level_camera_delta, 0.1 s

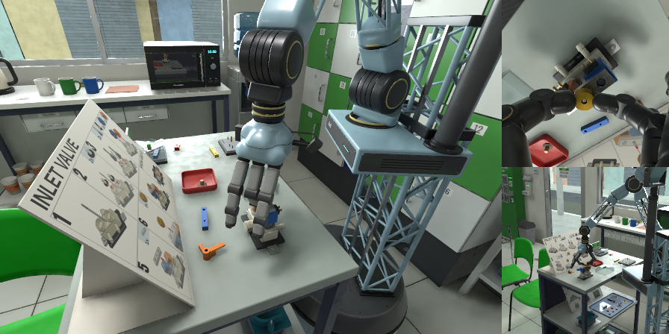R 35 325 435, 0 100 0, -40 0 -91, 18, tips 0 -23 157, 30 104 172, 0 18 159, -30 95 176. Camera 427, 1 50 86, 100 -2 0

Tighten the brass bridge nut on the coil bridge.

R499500500500545500485t500513494i500495503m500480489r500500500
